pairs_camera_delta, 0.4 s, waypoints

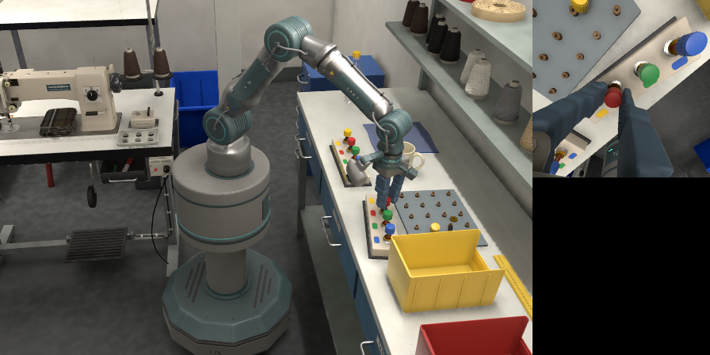R 334 72 1577, -1 83 56, -84 30 -45, 23. Camera 1025, 0 -83 -56

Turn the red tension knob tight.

position x=-1 y=-6 z=+8 rotation rx=-0.2 ry=+41.9 rz=+28.1 grip=-10
